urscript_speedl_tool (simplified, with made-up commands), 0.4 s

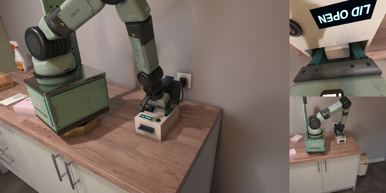R 48 468 736, 19 94 29, -85 0 53, 68. Camera 513, -2 46 89, 100 5 0

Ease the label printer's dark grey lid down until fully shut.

speedl(in_tool([-0.055, -0.001, -0.138, 0.01, 0.11, 0.00]), a=5)
rq_move(83)
